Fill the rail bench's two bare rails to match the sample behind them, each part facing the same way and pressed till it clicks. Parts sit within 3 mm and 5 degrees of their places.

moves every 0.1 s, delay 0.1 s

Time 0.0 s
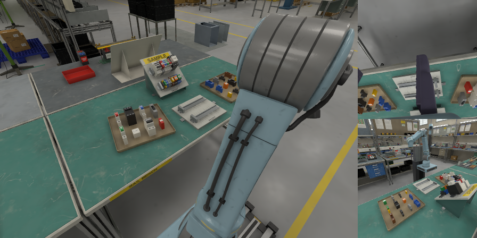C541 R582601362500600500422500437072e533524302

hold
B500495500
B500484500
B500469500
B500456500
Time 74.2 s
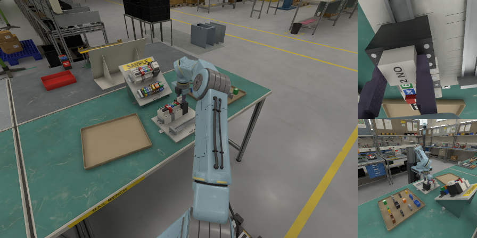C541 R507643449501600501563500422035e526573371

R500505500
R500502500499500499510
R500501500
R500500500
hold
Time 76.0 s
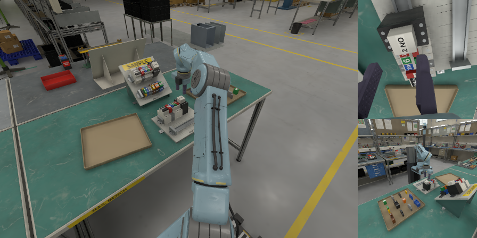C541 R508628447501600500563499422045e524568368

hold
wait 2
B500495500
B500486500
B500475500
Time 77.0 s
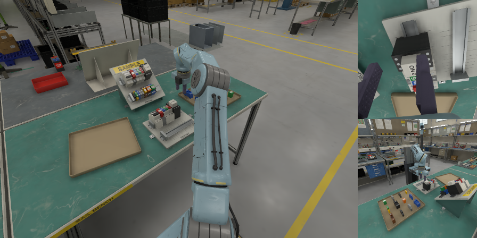C541 R508628448502600500563499422045e522568367

B500438499
B500436500
B500435500
B500434500
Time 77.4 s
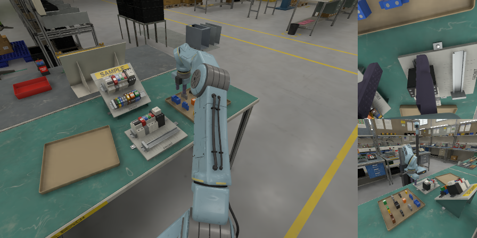C541 R508628448502600500563499422045e521568366

B500438500
B500443500
B500446500
B500453499
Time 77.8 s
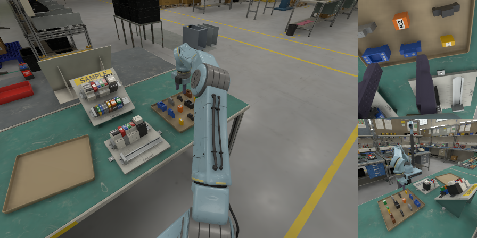C541 R507628447501600500563499422045e521568366

B500461499
B500470500
B500480500
hold
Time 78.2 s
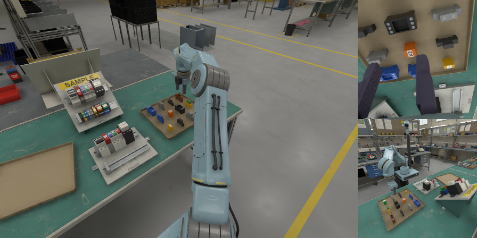C541 R507628447501600500563499422045e522568367

hold
hold
hold
hold
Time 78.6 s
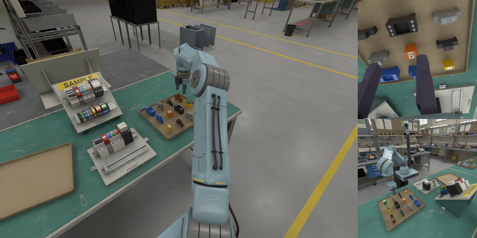C541 R507628447501600500563499422045e524568368

hold
R496504504
R491509510501500498500
R484517519504500496500
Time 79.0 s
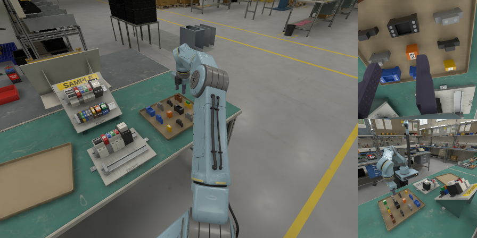C541 R506629449502600500563499422045e523569369

R479522526506500493500
R476528530507500492500
R475532531507499491500
R481532524506499494500
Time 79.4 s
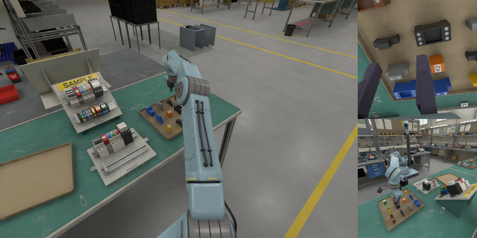C541 R497639460512599509563499422045e512581375

R488530515503500497500
R496524508
R497517503
R500508500501500500500
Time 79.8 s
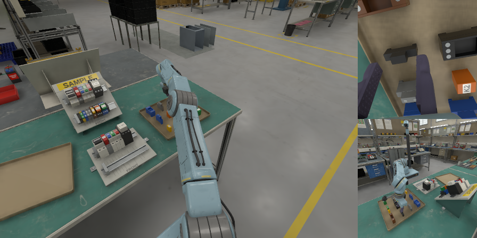C541 R493651466516598512563499422045e503597380

hold
hold
hold
R500503500
R500508500500500499500
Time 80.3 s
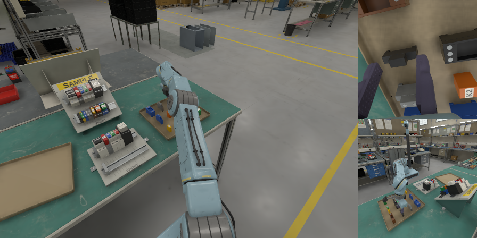C541 R493652466516598513563500422045e504596380

R500511500
R499511500
R499508501
R499505501500500500468
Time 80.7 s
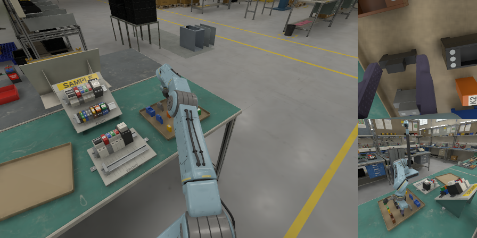C541 R493656466517598513563499422045e503598381

R499502501
R500501501
hold
hold
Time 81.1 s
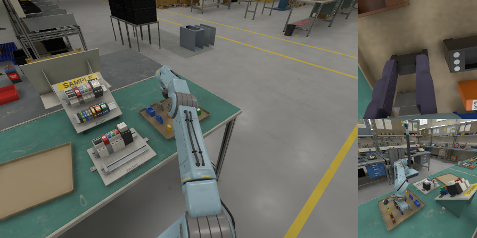C541 R492657466517598513563499422022e503600381

hold
R500494500
R499486498
R495475491
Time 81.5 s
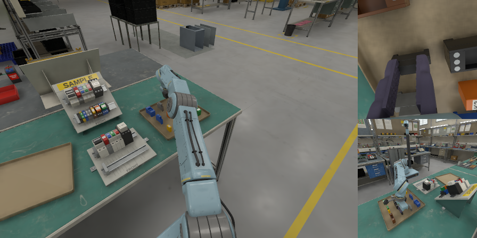C541 R492657466517598513563499422021e503599381

R491470483
R487473474
R484480467
R482485461e508453478
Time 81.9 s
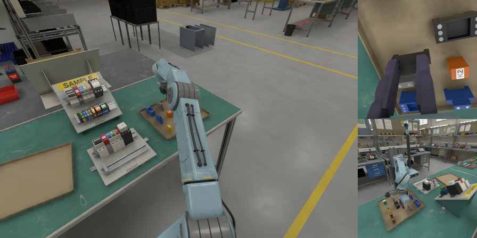C541 R489646460517598513563499422021e504584376

R480487457
R478490454
R476492452
R476493451
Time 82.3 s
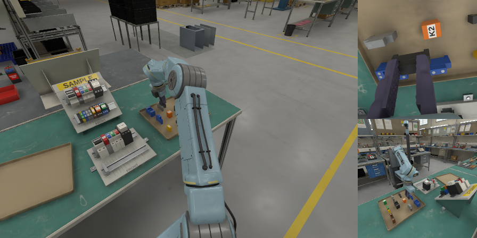C541 R480640441517598513563499422021e506564366

R477494451
R477495453
R476494452
R476494452
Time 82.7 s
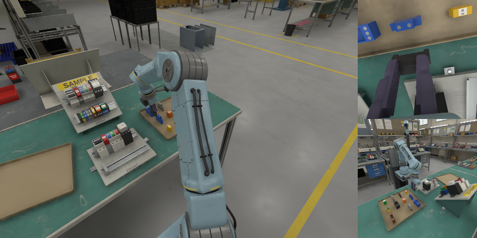C541 R470638420517598513563500422021e503551354

R477494453e495482477
R477494453
R477494452
R476496452
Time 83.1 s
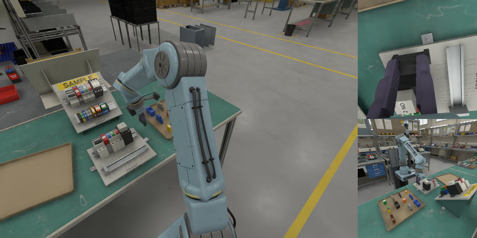C541 R459635400517598513563500422021e500543344

R476498453
R476501453
R475504454
R474510455
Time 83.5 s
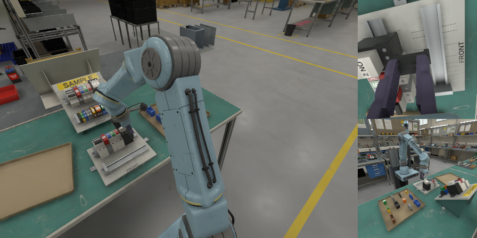C541 R449634379517598513563499422021e495537334

R473517458
R476522464
R479526470
R483526479
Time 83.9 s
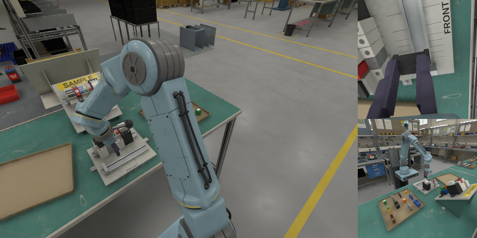C541 R438641361517598513563499422021e486538331

R486524486
R490519491
R494513495
R497508498
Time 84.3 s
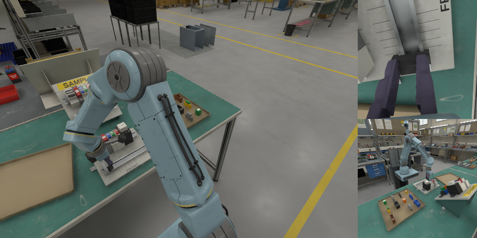C541 R432651354517598513563499422021e478543333

hold
hold
hold
R500500499
R499502499
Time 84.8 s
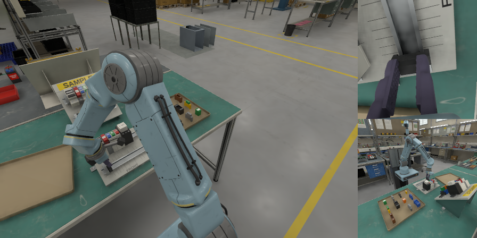C541 R431653353517598513563499422021e477544333

R499505499501500500500
R500509500e497505506
R501511500e497506507
R502512501
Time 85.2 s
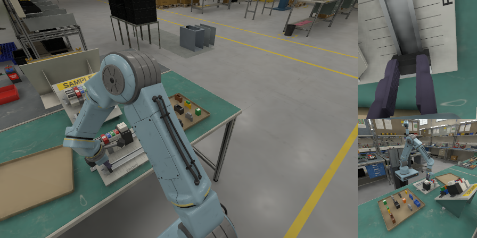C541 R430655353517598514563500423021e476545334

R502512500
hold
hold
R501506500
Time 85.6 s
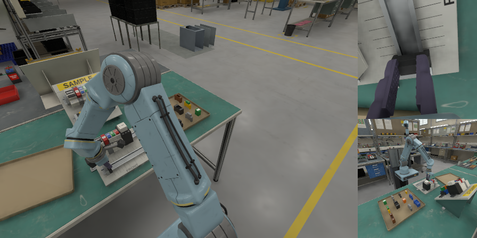C541 R430655353516598515563502422021e475545335

R501502499498500499510
R501501499
hold
R500499500
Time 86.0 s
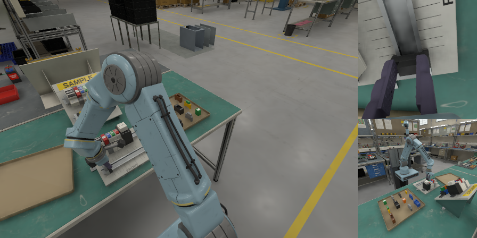C541 R430655353517598514563500422030e476545335

hold
R501499499
R502499498
R502493499
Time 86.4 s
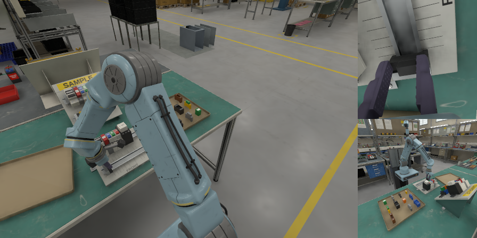C541 R431655353517598513563500422031e476545335

R501485501
R505477507
R512473515500500500508
R521475526500500501500
